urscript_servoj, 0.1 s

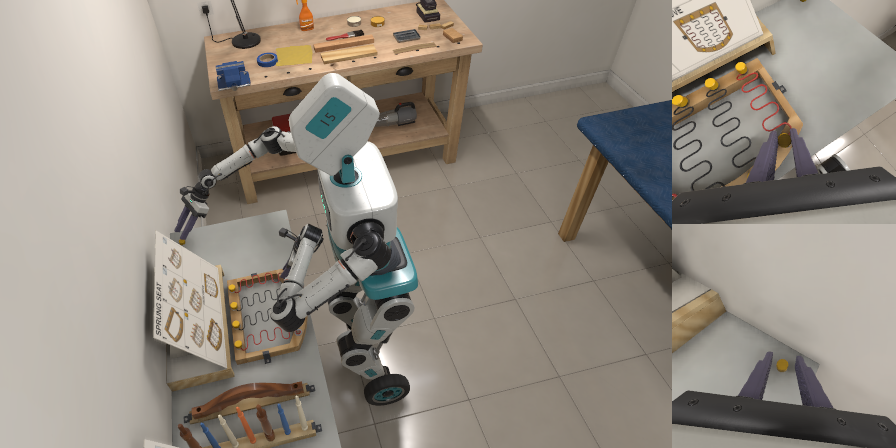R joints 70 47 -87 61 -84 33 -19, 702 -326 55, 61 28 -74, 43 -90 0, 41. L joints 66 17 -98 133 -145 96 91, 316 -11 69, 43 -18 -88, -39 -92 0, 23. Torso joints 344. Base. Camera 282 1168 1568, -10 -67 -74, -98 20 -6
servoj([1.2304, 0.8190, -1.5200, 1.0701, -1.4603, 0.5725, -0.3259]) # right
rq_move(172) # right
servoj([1.1469, 0.2919, -1.7186, 2.3227, -2.5381, 1.6776, 1.5886]) # left
rq_move(208) # left
set_torso([0.344])
set_base([0.000, 0.000, 0.0000])

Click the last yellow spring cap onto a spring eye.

servoj([1.1842, 0.7676, -1.5003, 0.9884, -1.4290, 0.5452, -0.3916]) # right
servoj([1.1329, 0.2972, -1.7391, 2.3099, -2.5652, 1.6582, 1.5866]) # left
rq_move(231) # left
set_base([0.000, 0.000, -0.0002])
